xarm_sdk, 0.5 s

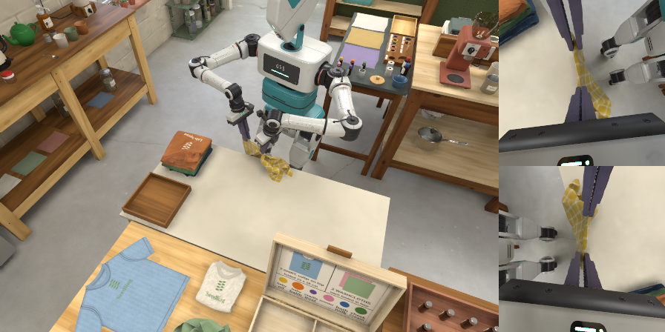R 396 -6 918, -2 27 -96, 99 -13 -6, 9. L 411 108 918, -9 -25 -96, -99 13 6, 2. Base. Camera 1256 697 2018, -50 -40 -76, -62 78 0
right.set_servo_cartesian([396.4, -5.8, 918.3, -176.4, -15.1, 81.3])
right.set_gripper_position(57)
left.set_servo_cartesian([411.5, 107.8, 917.9, 176.7, -15.0, -96.6])
left.set_gripper_position(11)
base.move(0.0, 0.0, 0.0)

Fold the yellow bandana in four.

right.set_servo_cartesian([421.8, -9.1, 893.7, -177.5, -15.1, 81.7])
right.set_gripper_position(37)
left.set_servo_cartesian([436.1, 104.4, 893.1, 177.5, -15.0, -96.7])
left.set_gripper_position(0)
